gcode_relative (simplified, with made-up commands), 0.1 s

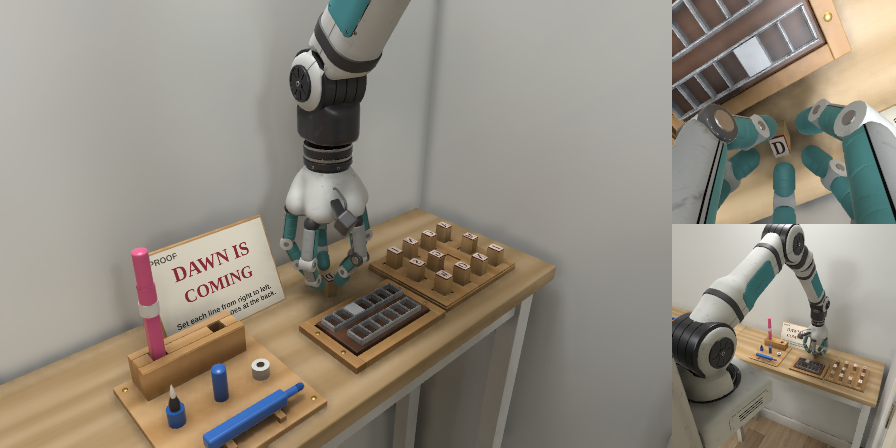R 658 79 43, 0 0 -100, 94 34 0, 29, tips 0 -22 147, 26 -8 147, 13 18 147, -13 18 147, -27 -8 147. Base. Camera 118 361 420, 78 -43 -45, -47 -88 1

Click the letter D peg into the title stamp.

G91 G1 X0.1 Y0.3 Z-6.0 A0.0 B0.0 C0.0 S15.8
M100 (thumb) 0.0 -2.3 0.1
M100 (index) -3.6 1.2 0.0
M100 (middle) 1.7 2.1 0.1
M100 (little) 3.6 1.2 0.0
